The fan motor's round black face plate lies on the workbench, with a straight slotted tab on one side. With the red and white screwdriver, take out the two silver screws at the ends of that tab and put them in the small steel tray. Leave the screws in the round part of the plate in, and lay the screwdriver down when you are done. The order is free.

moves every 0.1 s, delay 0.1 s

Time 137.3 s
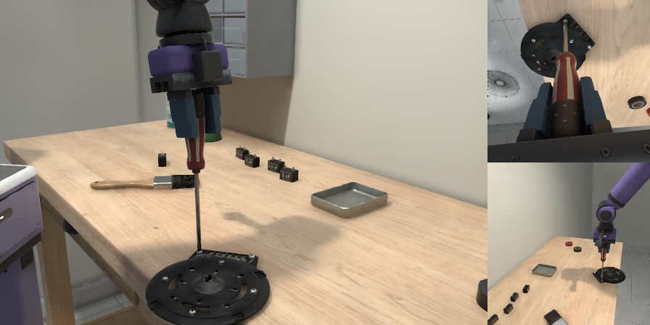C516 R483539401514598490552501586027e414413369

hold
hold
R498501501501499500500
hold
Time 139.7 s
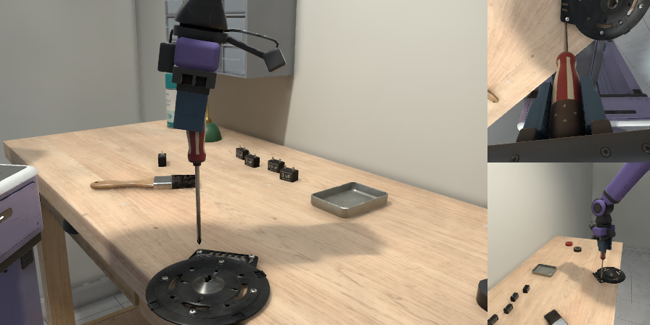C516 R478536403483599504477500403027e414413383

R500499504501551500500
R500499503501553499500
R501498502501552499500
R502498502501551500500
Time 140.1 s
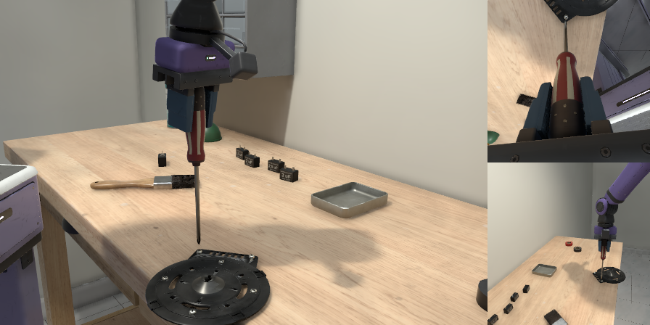C516 R479536405491599514415500447027e411412385

R502499502501552500500
R501499502500552500500
R502498501500552500500
R502498500501552500500
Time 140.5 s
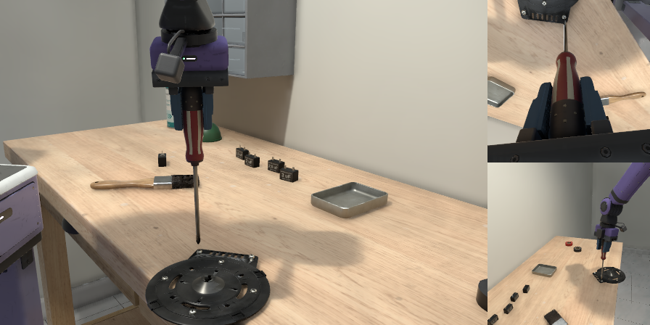C516 R480536405504599516403500523027e407411389

R501498499501548499500
R500499499500530499500
hold
hold
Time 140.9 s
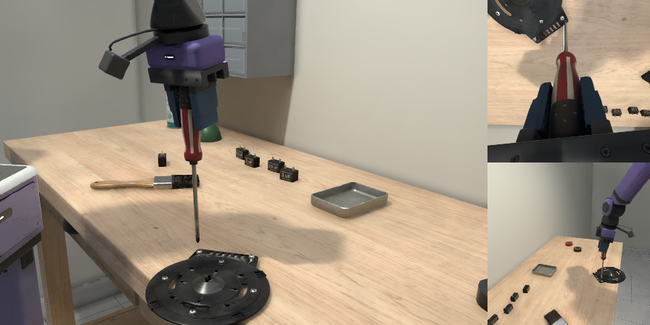C516 R481536405511599513423500564027e405410393

R499498500500500500500
hold
R499499500
R500500498
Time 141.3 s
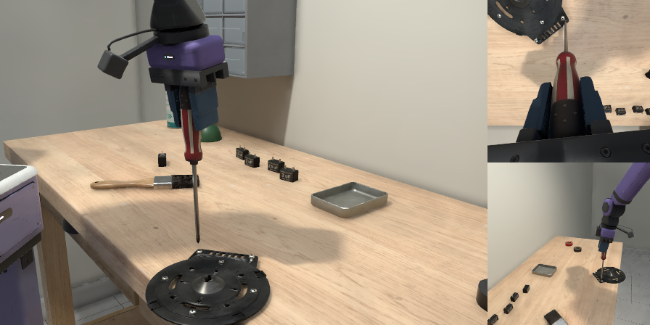C516 R481536405511599513423500564027e405410393

R500501495
R500502496
R499503499
R499503500
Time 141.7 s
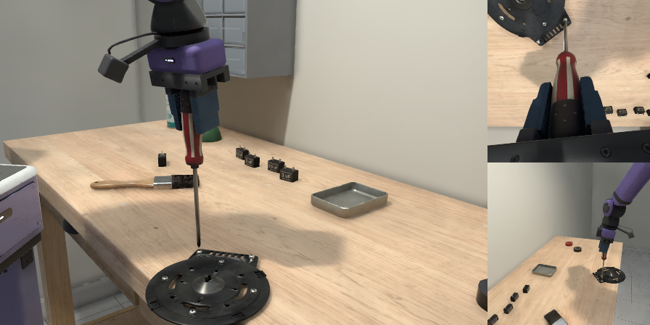C516 R482538404511599513423500564027e406411393

R499502500
R499502500
R499503500
hold
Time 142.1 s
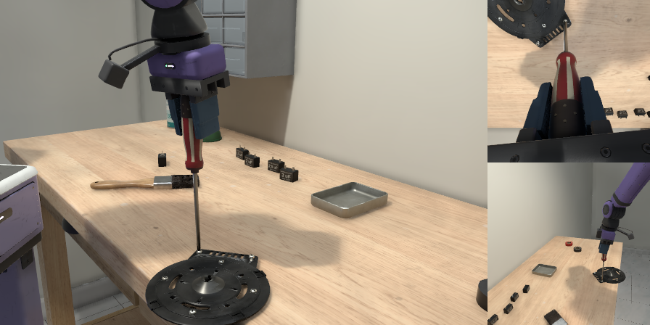C516 R482539404511599513423500564027e407411393

hold
R499501501499493500500
R499501501499482500500
R498501501499467500500
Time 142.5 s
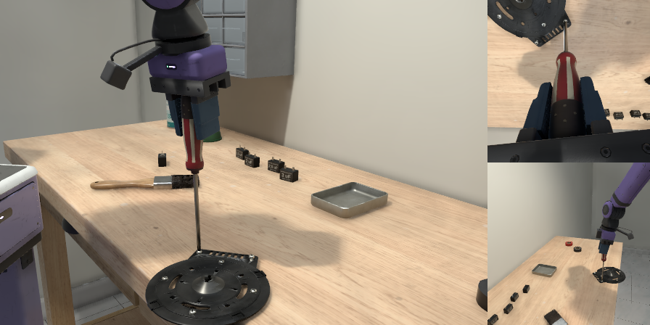C516 R482539404509599514416500554027e408411392

R496501501499454500500
R496501501499448500500
R496501500499445500500
R496501499500445499500
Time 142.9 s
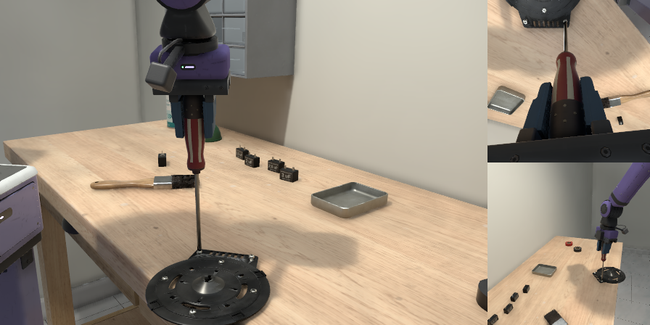C516 R480539404497599516401499483027e412413386

R496501499500446499500
R496501499500445499500
R496501498500445499500
R497501498500446499500
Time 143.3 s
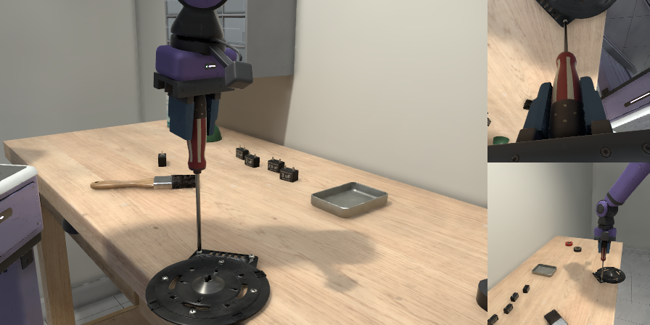C516 R479539403485599508451499413027e415414383

R498501498500445500500
R499501497501445500500
R499501497501445500500
R500501498501445500500
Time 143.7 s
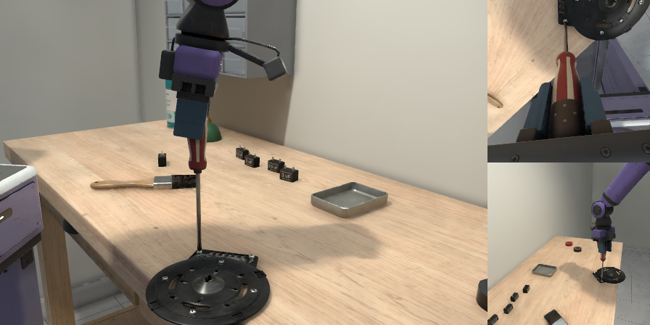C516 R479539402483598496520499402027e417415381

R501501498501445500500
R501501498501445500500
R501501499501445500500
R502501500501445500500
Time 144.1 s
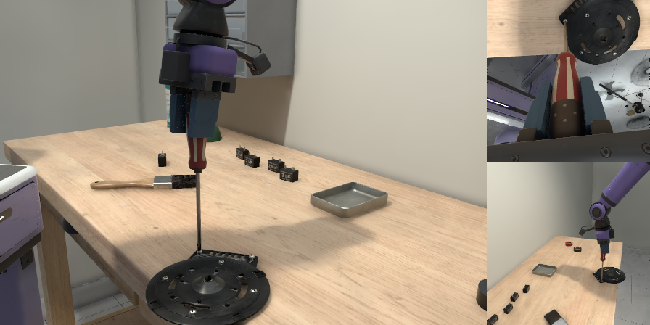C516 R480539401492598484590500456027e417415379

R502501500501446500500
R502501501501446500500
R502501501501444500500
R502501502501445500500
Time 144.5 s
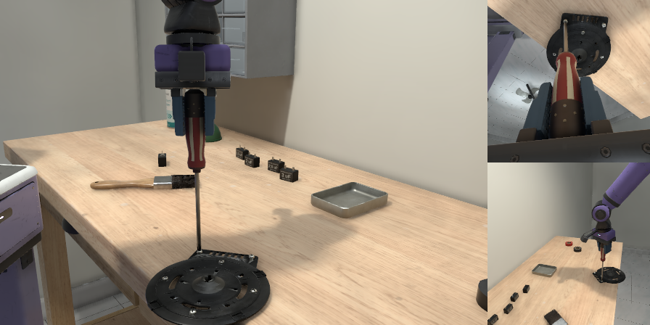C516 R481539400504598483597501524027e416414374

R501501503501446500500
R501501504500445500500
R501501504501449500500
R500501502501467500500
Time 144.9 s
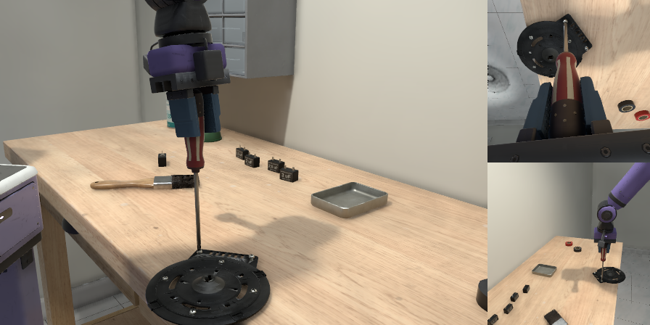C516 R483539401514599491546501589027e415414368

hold
hold
hold
R499496499
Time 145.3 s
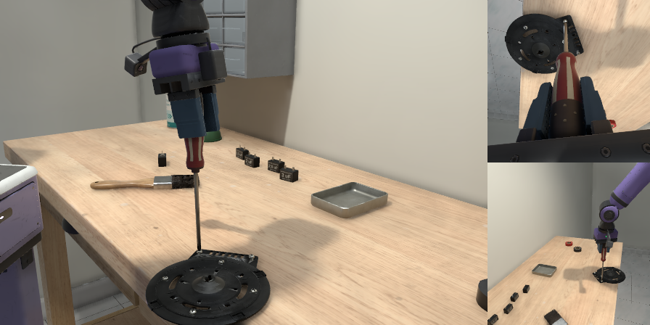C516 R483539401515599492543501591027e415414366

R498492498501502500500
R498491498501514500500
R498494498501528500500
R497497499500541501500
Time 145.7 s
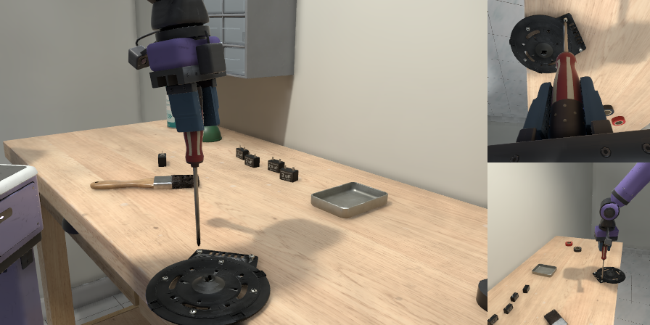C516 R482536401513599490560500580027e412412368

R496499499500549501500
R496499500500551500500
R495499499500552500500
R495498500500552500500
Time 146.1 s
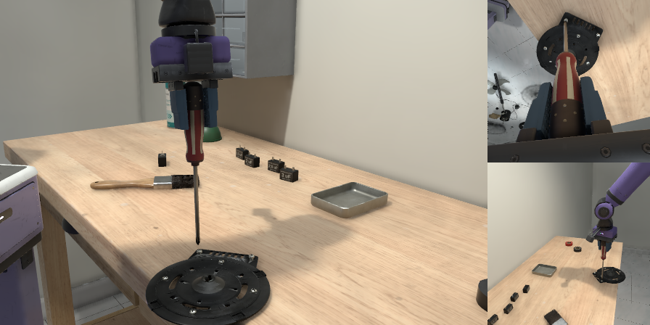C516 R481536400502599484599500516027e414413374

R496498501501552500500
R496499502501552500500
R496499502501552500500
R496499503500552500500
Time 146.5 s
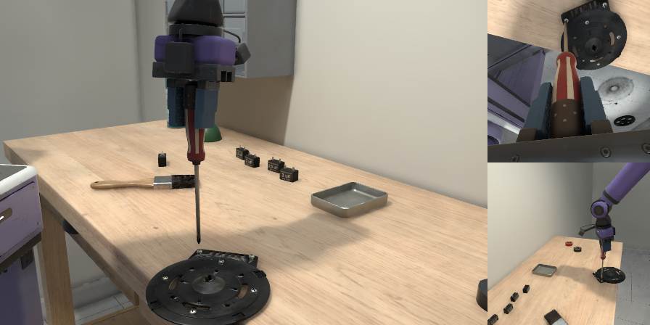C516 R479536401490599487581500442027e415414378

R497499503500552500500
R497499504501552500500
R497499504501552500500
R498499504501552500500
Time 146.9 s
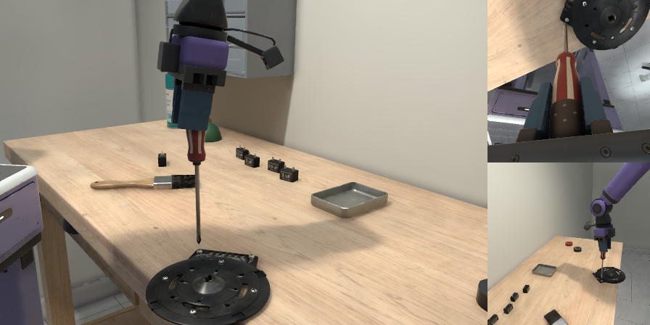C516 R478536402484599497517500401027e415414380

R499499504501552500500
R500498504501553500500
R500498503501552500500
R501499503501552499500
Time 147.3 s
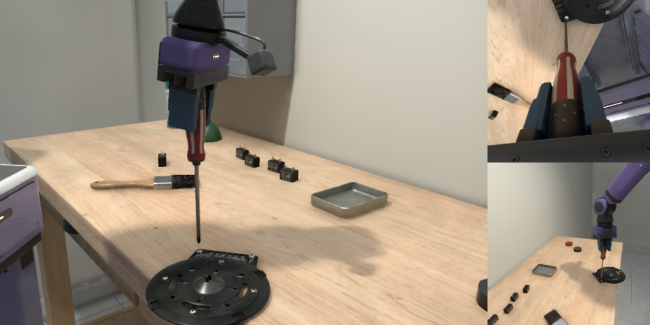C516 R479536404486599510442500419027e413413382

R501499503500552499500
R501498503500551500500
R502498502501552500500
R502499501501552500500
